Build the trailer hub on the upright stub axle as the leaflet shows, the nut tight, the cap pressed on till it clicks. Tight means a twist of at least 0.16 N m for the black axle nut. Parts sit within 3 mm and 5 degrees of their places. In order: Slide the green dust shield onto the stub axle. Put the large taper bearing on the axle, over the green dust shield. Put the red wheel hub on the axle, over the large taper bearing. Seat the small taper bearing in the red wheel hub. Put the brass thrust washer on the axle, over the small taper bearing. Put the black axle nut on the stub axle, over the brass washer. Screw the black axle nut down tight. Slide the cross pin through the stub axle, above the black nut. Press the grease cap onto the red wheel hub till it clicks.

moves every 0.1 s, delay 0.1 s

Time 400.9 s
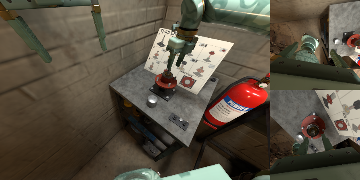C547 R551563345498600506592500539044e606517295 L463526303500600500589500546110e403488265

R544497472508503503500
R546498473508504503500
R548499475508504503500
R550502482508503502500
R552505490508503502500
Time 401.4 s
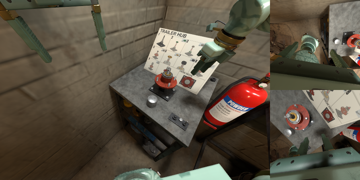C547 R576563332492597522594500534044e628530270 L463526303500600501589500546110e403488266

R552508499507504502500
R552511507507504502500
R551514515507503502500
R548515521507503502500e502516483
R546516525507503501500e501511491
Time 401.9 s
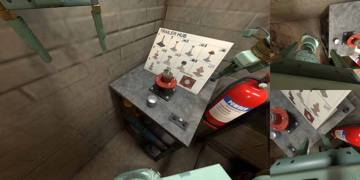C547 R600569335489594534596501529044e633542254 L463526303500600501589500546110e403488266

R544516528507502501500e499506497
R544517530507502501500
R542518531506503501500
R537520534505502501500
R533520538504501500500
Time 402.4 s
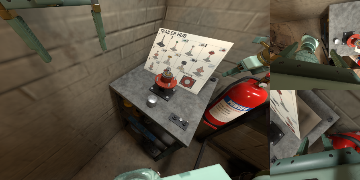C547 R624578350488589544597501525044e633541257 L463526303500600501589500546110e403488266

R527520538503501500500
R520518536
R514514529
R508510519
R504504509
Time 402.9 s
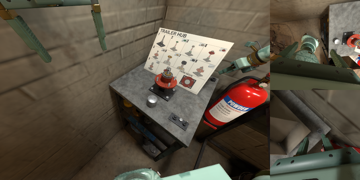C547 R636588368488588547597501524044e627535272 L463526303500600501589500546110e403488265

R501500503
hold
hold
hold
hold
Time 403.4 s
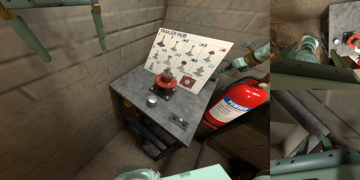C547 R636588369488587547597500524044e627535273 L463526303500600501589500546110e403488265

R501510503498499500500
R502522508496498499500
R502530512495497499500
R503532512495496499500
R502527508497497499500
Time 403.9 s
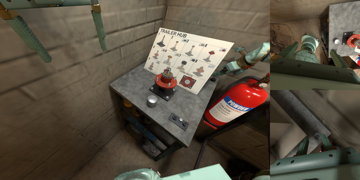C547 R638601374487591540596501529044e620537285 L463526303500600501589500546110e403488265

R501521505498499499500
R501517502
R500514501
R500507500
R500502500
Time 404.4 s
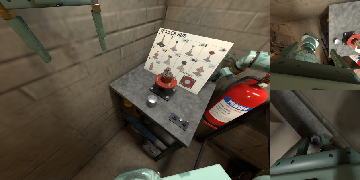C547 R638608375488591539596500529044e616542290 L463526303500600501589500546110e403488266

hold
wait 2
R501499500
R502497500
R501496500
R499496499500500500460
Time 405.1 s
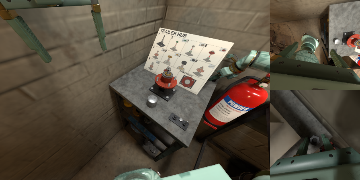C547 R639607375488592539596500529044e616542290 L463526303500600500589500546110e403488265

R499498499500500500460
R500499500501500500464
hold
R500498499
R500489498
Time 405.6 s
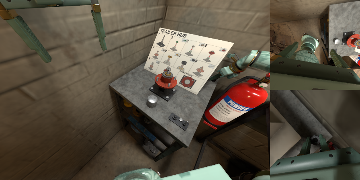C547 R639606375488591539596500529029e617541289 L463526303500600501589500546110e403488265

R499478496500499500500e505485495
R496469489e512479484
R491465480500498500500e521486470
R486464470500496500500
R483464464500494500500
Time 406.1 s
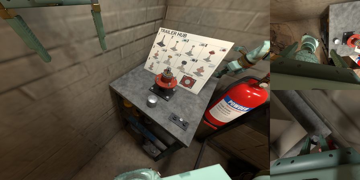C547 R635591367487591539595500532029e625534276 L463525303500600500589500546110e403487265

R478466462499491500500
R475468462499488500500
R471470462499484500500
R469473462499482500500
R466475463499480500500
